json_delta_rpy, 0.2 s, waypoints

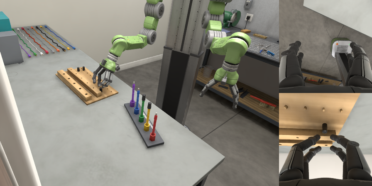R 547 -245 71, 56 -13 -82, 22 98 -1, 25, tips 19 -21 147, 18 20 146, -18 21 147, -18 -20 146. L 451 376 179, 0 0 -100, 0 -100 0, 126, tips 18 74 147, 18 -74 147, -18 -74 147, -18 74 147. Base. Camera 1311 424 670, -74 -39 -54, -51 86 8

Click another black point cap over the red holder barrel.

{"right": {"position": {"x": 0.7, "y": -0.6, "z": -5.6}, "rotation": {"roll": 0.2, "pitch": 0.0, "yaw": 0.0}, "index": {"index_x": 0.0, "index_y": 0.5, "index_z": -0.1}, "middle": {"middle_x": 0.0, "middle_y": 0.1, "middle_z": 0.0}, "ring": {"ring_x": 0.0, "ring_y": 0.4, "ring_z": 0.0}}, "left": {"position": {"x": -0.1, "y": 0.0, "z": 0.0}}, "base": {"forward": -0.1, "left": 0.0, "turn_left": 0.0}}
